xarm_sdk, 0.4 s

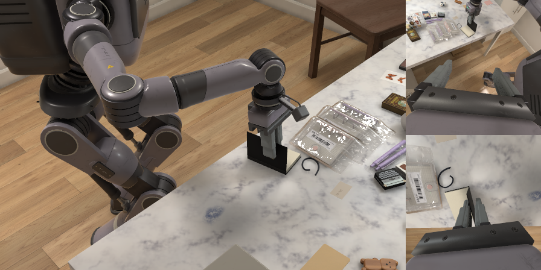R 477 -438 67, 9 -7 -99, -59 -81 1, 14. L 391 25 308, 6 -74 -67, -99 -10 2, 94. Camera 398 -1322 839, -7 77 -63, 100 4 -5
right.set_servo_cartesian([477.3, -437.5, 66.7, 179.7, -6.3, -36.3])
right.set_gripper_position(124)
left.set_servo_cartesian([390.7, 24.6, 308.0, 178.2, -48.0, -82.8])
left.set_gripper_position(850)

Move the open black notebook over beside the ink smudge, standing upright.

right.set_servo_cartesian([478.6, -438.4, 60.8, 179.4, -0.2, -36.3])
left.set_servo_cartesian([391.0, 24.6, 307.9, 178.1, -48.0, -82.7])
